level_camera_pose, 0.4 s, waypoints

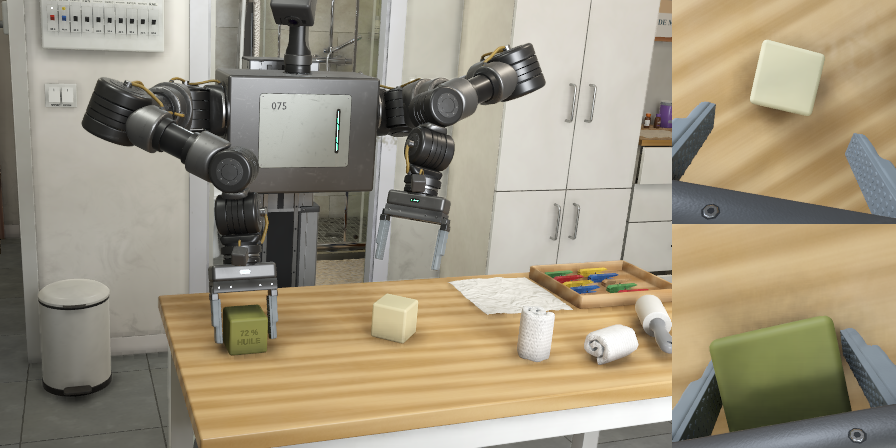R -127 545 1244, 11 94 -32, -95 0 -32, 83. L 156 437 1378, -15 94 -31, -90 0 43, 100. Camera 1403, 1 26 96, 100 -5 0
R468636561511594468405500468083 L539609595485594469410500543100

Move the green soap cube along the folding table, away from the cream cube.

R468633563511594467405500468101
